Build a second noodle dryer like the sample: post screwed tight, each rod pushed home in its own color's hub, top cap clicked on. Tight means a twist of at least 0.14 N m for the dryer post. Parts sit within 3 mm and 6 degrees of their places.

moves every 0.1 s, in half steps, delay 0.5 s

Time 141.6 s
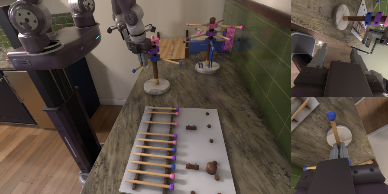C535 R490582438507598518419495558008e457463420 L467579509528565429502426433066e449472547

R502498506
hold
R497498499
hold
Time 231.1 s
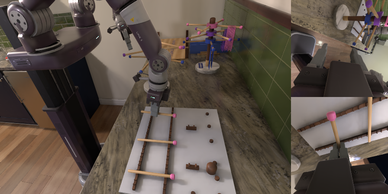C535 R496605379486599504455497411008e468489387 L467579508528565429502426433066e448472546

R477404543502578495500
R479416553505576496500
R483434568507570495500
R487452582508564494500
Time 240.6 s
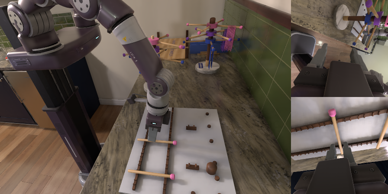C535 R493619353481598504479500402023e467508370 L467579508528565429502426433066e448472546

hold
R497498499500498500477
hold
R497498499500500500500
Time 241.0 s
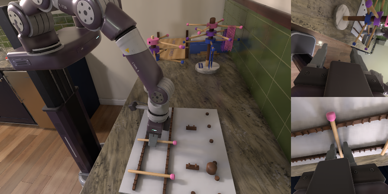C535 R493623353481598504479500402023e467511370 L467579508528565429502426433066e448472546

hold
hold
hold
R498480501499502498500
R498458505499506498500
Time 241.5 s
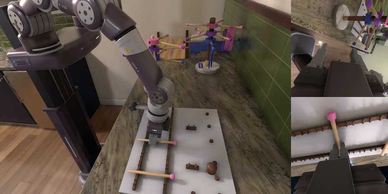C535 R493623353481598504479500402008e467511370 L467579508528565429502426433066e448472546

R494436522497520497500
R493418540492538497500
R490408559489556496500
R488406573491570493500
R485404581492576491500
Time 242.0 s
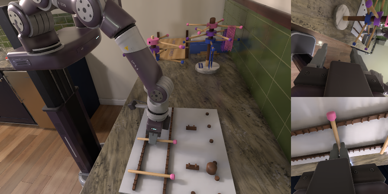C535 R493619353482598504478500403008e467506370 L468579508528565429502426433066e448472546

R485406581496576491500
R487406582499576492500
R487406582501576491500
R487408582503574492500
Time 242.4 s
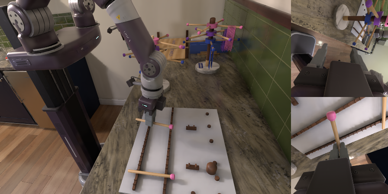C535 R491601365489599502443495418008e463486379 L467579508528565429502426433066e448472546

R486410584506572493500
R487420591510570493500
R489436596513566494500
R491454602514562496500
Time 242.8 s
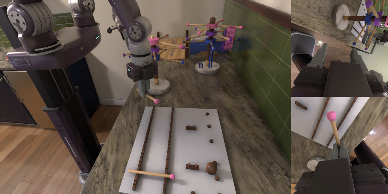C535 R489581382498600502408499461008e452466391 L467579508528565429502426433066e448472546

R494468609514560496500
R496484613517554499500
R498494612518548501500
R505500593515536500500
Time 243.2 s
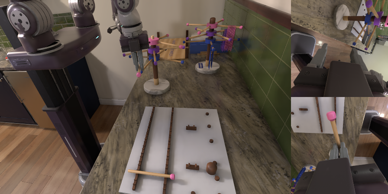C535 R486565401506600506401505511008e440454401 L467579509528565429502426433066e448472546

R512500573511524500500
R513500545507512501500
R510498524
hold
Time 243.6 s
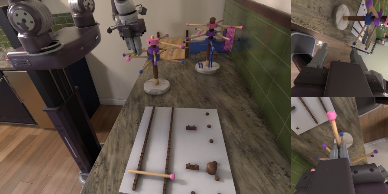C535 R486561424510599512413503550008e436451410 L467579509528565429502426433066e448472546

R501498502
hold
hold
hold
